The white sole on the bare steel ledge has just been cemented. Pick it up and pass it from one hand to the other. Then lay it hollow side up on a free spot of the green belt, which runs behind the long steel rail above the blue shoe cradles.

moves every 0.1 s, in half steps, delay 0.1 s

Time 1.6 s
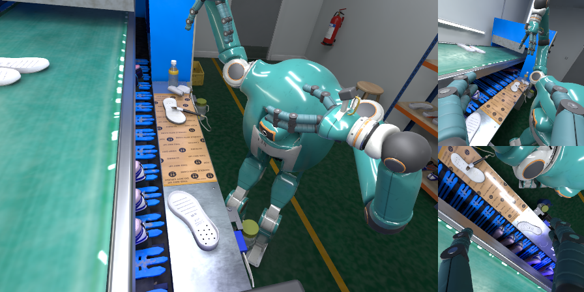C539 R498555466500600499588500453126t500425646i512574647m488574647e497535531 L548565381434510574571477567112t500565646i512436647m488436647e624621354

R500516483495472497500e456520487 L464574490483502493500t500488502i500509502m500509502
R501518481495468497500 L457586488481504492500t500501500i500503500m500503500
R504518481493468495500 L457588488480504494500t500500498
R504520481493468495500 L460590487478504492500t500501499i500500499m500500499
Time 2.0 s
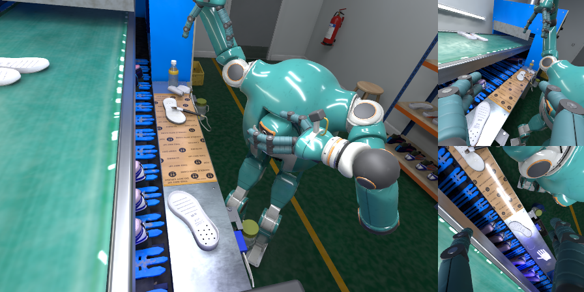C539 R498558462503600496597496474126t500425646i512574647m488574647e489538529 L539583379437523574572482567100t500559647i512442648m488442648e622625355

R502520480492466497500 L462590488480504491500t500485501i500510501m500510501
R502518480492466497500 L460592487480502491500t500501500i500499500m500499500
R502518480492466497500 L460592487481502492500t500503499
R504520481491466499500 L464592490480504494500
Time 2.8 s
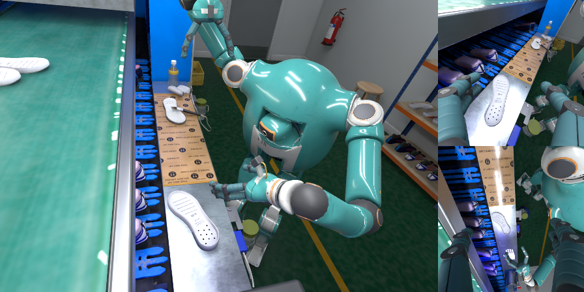C539 R500567453511599488596493525126t500425646i512574647m488574647e479544525 L523625374445552566574493567102t500560645i512441647m488441647e616631359

R501520481490466500500 L470594491480504494500
R502520482490466500500 L472596491480504494500
R504518481488468499500 L473596494478502492500
R504518481488468499500 L475596495480502491500
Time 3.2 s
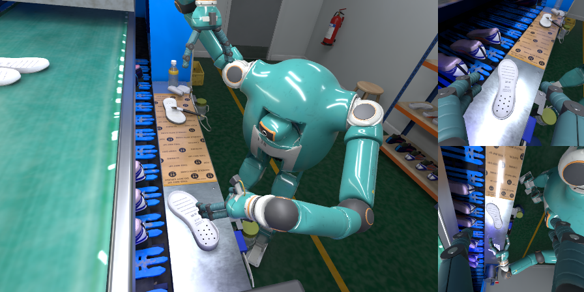C539 R500571449515598484587495550126t500425646i512574647m488574647e475547523 L517646372451564559576500565102t500560645i512441646m488441646e612633361

R502518482490470500500 L477590494481502492500
R501516484492474502500 L482580495483502493500
R502514487492478502500 L488566497486502495500e488516514
R502510489494484501500 L493550500489502498500
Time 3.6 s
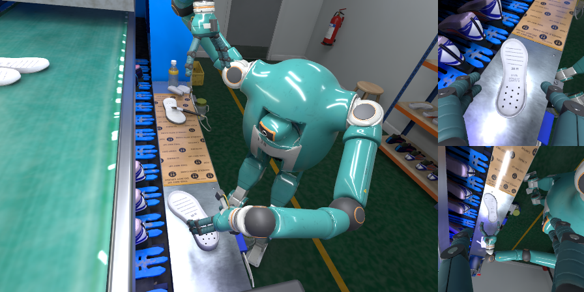C539 R501575445518596480574500567126t500425646i512574647m488574647e473549522 L513666370456574551578504563102t500560645i512441646m488441646e608636364

R502506494497490501500 L496530499494500498500
hold
R500500500 L500502500
hold
Lt500499500i500501500m500501500
L498514506t500497500i500502500m500502500
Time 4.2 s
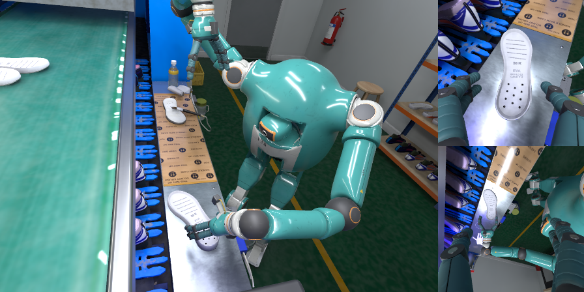C539 R501576444519596480569502572126t500425646i512574647m488574647e472550522 L512671370457576548578505562102t500560645i512441646m488441646e607638366

L497534515t500491501i500507501m500507501
L496548517t500497501i500503501m500503501
L497554508t500492501i500507501m500507501
L501548503t500502500i500501500m500501500
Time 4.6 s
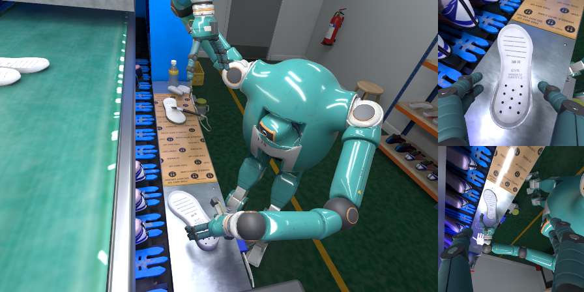C539 R501576444519596480570501572126t500425646i512574647m488574647e472550522 L512677373457576548578505562092t500554646i512445647m488445647e607641368

L499534502t500497500i500504500m500504500
L500520500t500505499i500496499m500496499
hold
L501504498
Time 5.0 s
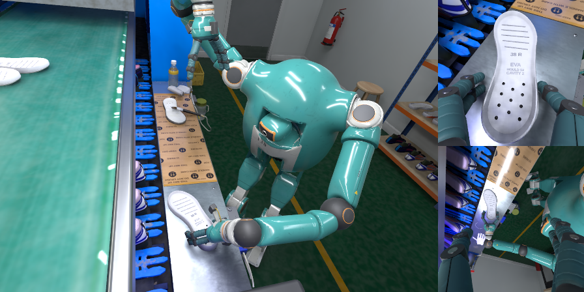C539 R501576444519596480570502572126t500425646i512574647m488574647e472550522 L511685373457576548578505562088t500553646i512448647m488448647e607643369

Lm500496500
Lm500497500
hold
Rt500501500i500499500m500499500 Lt500498500i500501500m500499500
R499502497497496501500t500509500i500491500m500491500 Lt500489500i500510500m500509500
R500506493494490501500t500512500i500488500m500488500 Lt500487500i500512500m500512500
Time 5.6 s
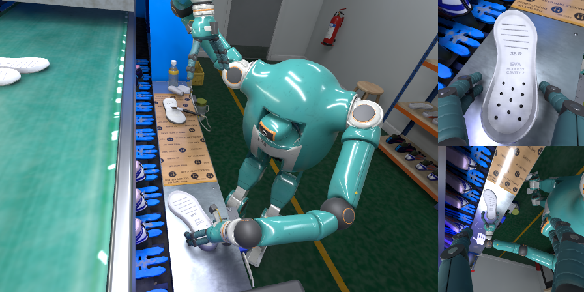C539 R501576444519596480570502572126t500425646i512573647m488573647e472550522 L512686373457576548578506562096t500557646i512444646m488444647e607643369

R501512488493482500500t500511500i500489500m500489500 L500500500i500512500m500512500
R501514484492476502500t500508499i500491499m500491499 Lt500503500i500512500m500513500
R501518481489470502500t500506500i500496500m500496500 Lt500509500i500505500m500513500
R502520480486468503500t500501500i500501500m500501500 Li500505500
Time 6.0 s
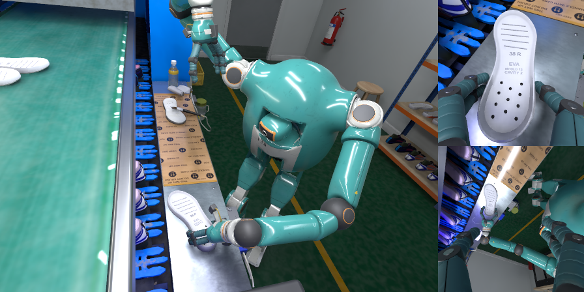C539 R501578441521595477560506580104t500438646i512560647m488560647e471551521 L511685373457576548578506562074t500547646i512457646m488453646e607643369

R502520480485466504500t500501501i500496500m500496500 L502502501i500505500m500505500
R503520478485466504500t500499500i500498500m500498500 Lt500493500i500503500m500502500
R503522478485466504500t500502500 Lt500483499i500509499m500508499
R503522478485466504500t500511501i500492501m500492501 Lt500476498i500513498m500514499
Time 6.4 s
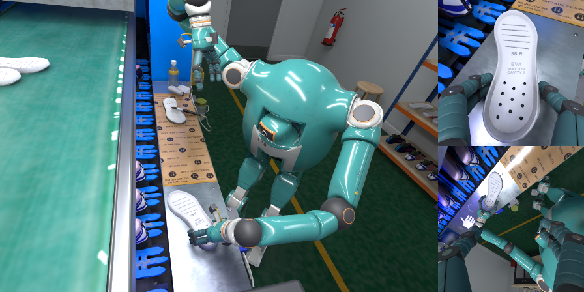C539 R502582436525593473537516591099t500440646i512556647m488556647e469553520 L512685373456576548578506562076t500554646i512463647m488459646e607643369

R503520478484466506500t500503500i500498500m500498500 Lt500480498i500514497m500516498
R503520478484466506500t500507500i500494500m500494500 Lt500481498i500516497m500517498
R502520480484468506500t500495499i500504499m500504499 L502494501i500517497m500518498
R502522480484468506500 L503480499t500482498
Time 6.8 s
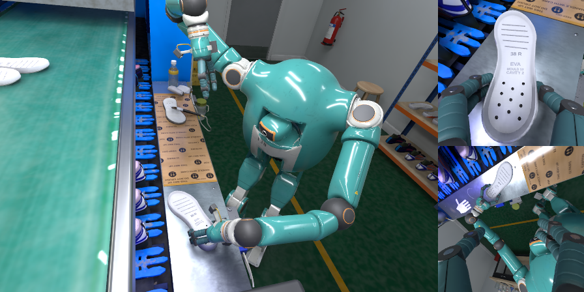C539 R502587431529591470512528595089t500446647i512552647m488552647e467554519 L512685373456576548578506562067t500546645i512464646m488460646e607643369

R502522480481468506500t500495499 L504458501500498500500m500515498
R505520479481468506500 L509436501500496500500
R505520479483468508500 L519418504500496500500e519484484
R505522479483468508500 L528406505502494501500
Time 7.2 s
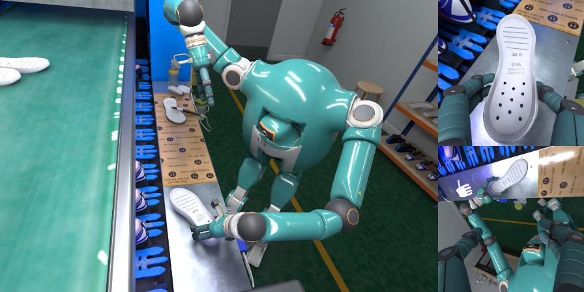C539 R503592426533588465487541590096t500442646i512556646m488556646e466556518 L513677373456577547577505563064t500546645i512467646m488463646e609641367

R504522481480468508500 L540404506502492501500
R504522481480470508500 L550406508500492500500
R504522481482470509500 L553416507500492500500
R505522479482470509500 L552428506503492499500
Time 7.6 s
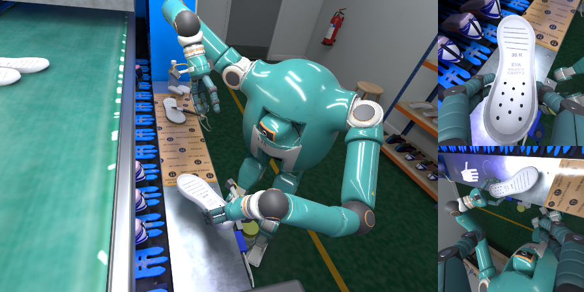C539 R504597422536585462463551578097t500442645i512556646m488556646e465556516 L521656374453577544573506568063t500546645i512467646m488464646e617637362

R505522479479470510500 L544444506503494499500
R504522481479470510500 L535460505
R504520481479470510500 L522476503502498501500
R505520479479470510500
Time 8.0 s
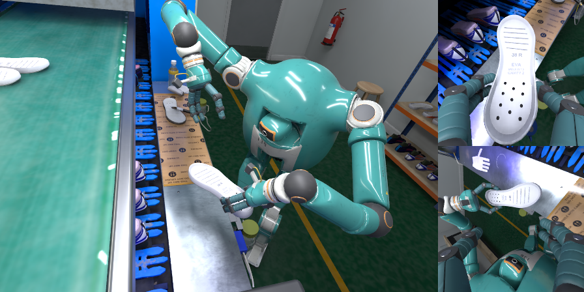C539 R505601417540582458443558558097t500442645i512556646m488556646e465556515 L531643376451577542570506571063t500546645i512467646m488464646e625633359

R505522479480472511500 L500498500500500500500
R505524479479472512500
R505522482478472511500
R505522482478472511500
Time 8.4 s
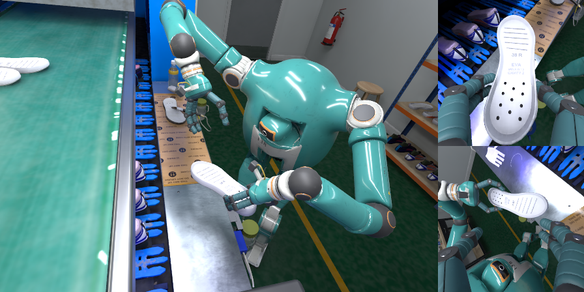C539 R506606412543578455427559535097t500442645i512556646m488556646e465556511 L532642376451576542570506572063t500546645i512467646m488464646e625633358

R506522480478472511500 L500500500
R506522480478472511500
R506522480477474513500
R505522482477474513500
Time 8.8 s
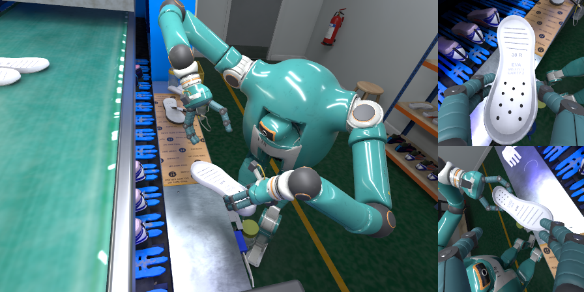C539 R508612407547574451417555504097t500442645i512556646m488556646e464556507 L532642376451576542570506572063t500545645i512467646m488464646e625633358

R507522483477474513500
R508524481477474513500
R508524481475474515500
R507522483475476515500
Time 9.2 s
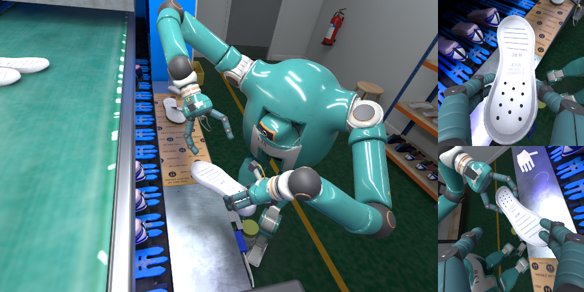C539 R510617403550570448414545478097t500442645i512556646m488556646e463557503 L532642376451576542570506572063t500545645i512467646m488464646e625633359

R509522484475476515500
R510524482475476515500
R508524481475476515500
R509522484475476515500
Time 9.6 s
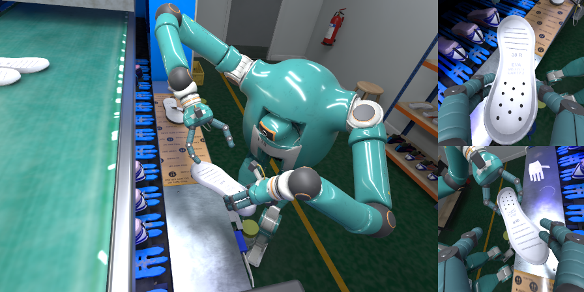C539 R512622399552565445416529455097t500442645i512556646m488556646e461560498 L532642376451576542570506572063t500545645i512467646m488464646e625633358

R510522485474478514500
R511524484473478515500
R510522485475480515500
R509520487478482514500
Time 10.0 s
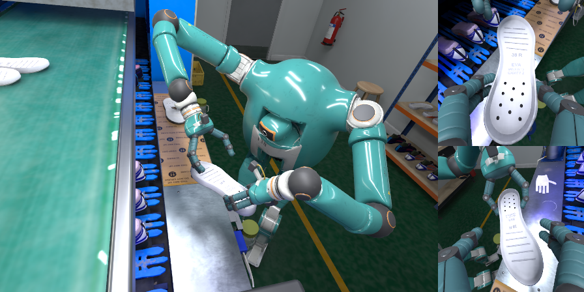C539 R514627395555560442423509437097t500442645i512556646m488556646e459565494 L532642376451576542570506572063t500545645i512467646m488464646e625633358

R508516491482484512500
R506512495487488508500
R503506495492494504500
hold
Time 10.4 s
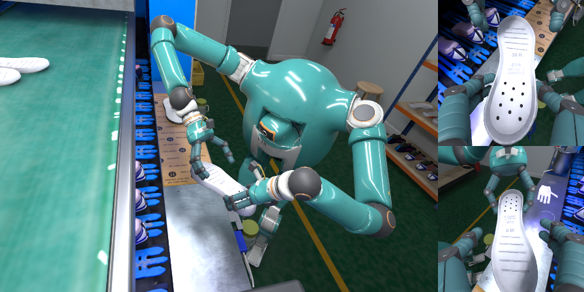C539 R516630393557558441430496429097t500442645i512556646m488556646e458567493 L532642376451576542570506572063t500545645i512467646m488464646e625633358

hold
R503502499t500502500i500499500m500499500
R512514489496498499500t500504500i500497500m500497500
R525526478492498497500t500510501i500493501m500493501
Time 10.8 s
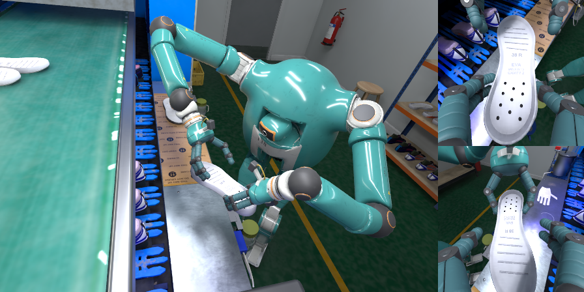C539 R516630393557557441430495428096t500443645i512556646m488556646e458568492 L532642376451576542570506572063t500545645i512467646m488464646e625633358

R528538473491498496500t500503500i500497500m500497500
R526542477492498497500t500508501i500493501m500493501
R519534484t500497500i500499500m500499500
R510522490i500501500m500501500
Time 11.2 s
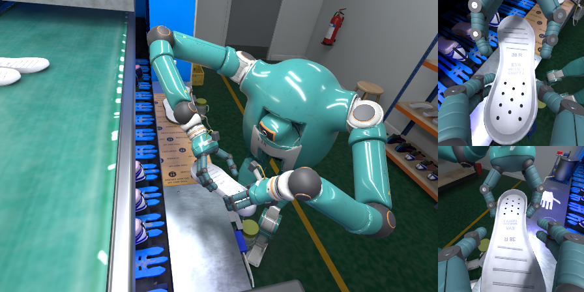C539 R522638388559552439432492427085t500449646i512551647m488551647e457575484 L532642376451576542570506572063t500545645i512467646m488464646e625633359

R505512496t500496499
R500506500
hold
hold
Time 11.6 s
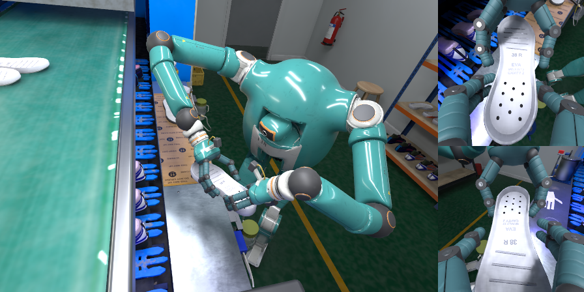C539 R523641386559552438432492427087t500447646i512551647m488551647e458577482 L532642376451576542570506572063t500545645i512467646m488464646e625633358

hold
R501500503t500511500i500492500m500492500
Rt500514500i500489500m500489500
R499500502i500489500m500489500
Ri500488500m500488500
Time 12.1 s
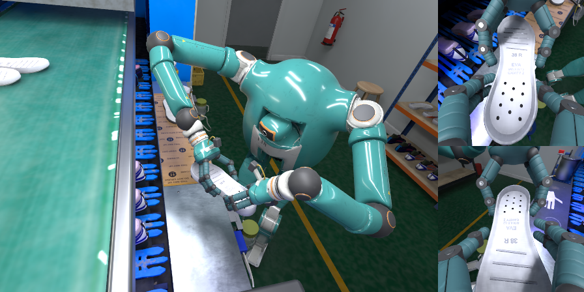C539 R523641387559552438432492427067t500458645i512543647m488543647e457577482 L532642376451576542570506572063t500545645i512467646m488464646e625633358

Rt500503500i500495500m500495500
Rt500490500i500495500m500500499
Rt500503500i500499500m500498500
Rt500510499i500494499m500493499
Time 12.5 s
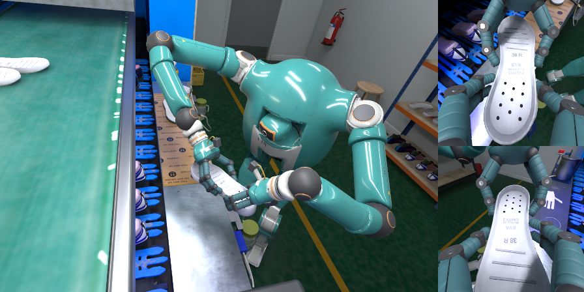C539 R523641387559552438432492427066t500455646i512537647m488539647e457577482 L532642376451576542570506572062t500545645i512467646m488464646e625633359

Rt500519498i500489498m500488499
Rt500516497i500488498m500488498
Rt500516497i500487498m500485498
Rt500516497m500484497
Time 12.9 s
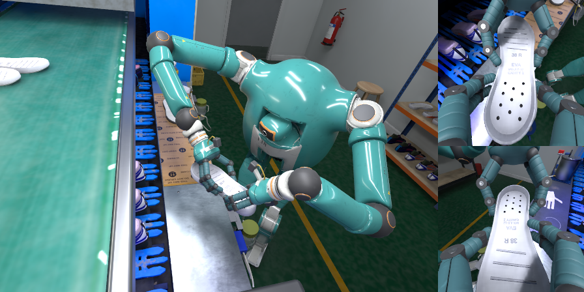C539 R523641387559552438432492427058t500461645i512535646m488538647e457577482 L532642376451576542570506572061t500545645i512468646m488464646e625633359

Lt500487499i500509498m500509499
Lt500496500i500503500m500503500
Lt500501500i500499500m500499500
Ri500491499m500486498 Lt500503500i500497500m500497500
L501498498t500503500i500496500m500496500
Lt500504500i500496500m500496500
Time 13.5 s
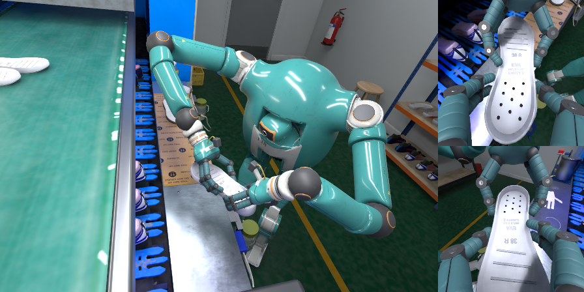C539 R523641387559552438432492427056t500462645i512533646m488537647e457577482 L532642376451576542570506572066t500547645i512466646m488463646e625633359

Rt500514498i500493499 L500498500t500511500i500483500m500486500
L503490499t500517500i500476500m500479500e494500501
Ri500492499 L507478497i500478500m500480500
Rt500516497m500484497 L513460495t500506500
